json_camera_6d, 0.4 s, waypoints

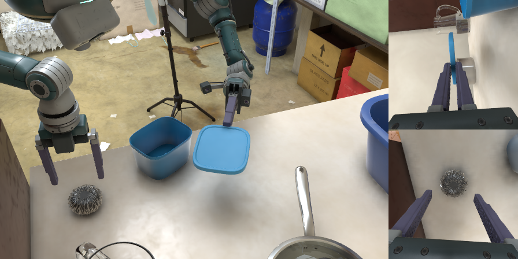R -236 93 789, 1 77 64, 98 -12 13, 80. L 75 -10 887, -21 63 -75, 1 77 64, 9. Camera 667, -1 -77 -64
{"right": {"position": [-0.236, 0.093, 0.789], "rotation": [-0.176, -0.628, 0.758, 0.984, -0.118, 0.131], "gripper": 0.080}, "left": {"position": [0.075, -0.010, 0.887], "rotation": [-0.977, -0.128, 0.171, 0.011, 0.770, 0.638], "gripper": 0.009}}

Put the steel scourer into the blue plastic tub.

{"right": {"position": [-0.234, 0.128, 0.820], "rotation": [-0.176, -0.628, 0.758, 0.984, -0.118, 0.131], "gripper": 0.080}, "left": {"position": [0.075, -0.011, 0.887], "rotation": [-0.977, -0.128, 0.171, 0.011, 0.770, 0.638], "gripper": 0.000}}
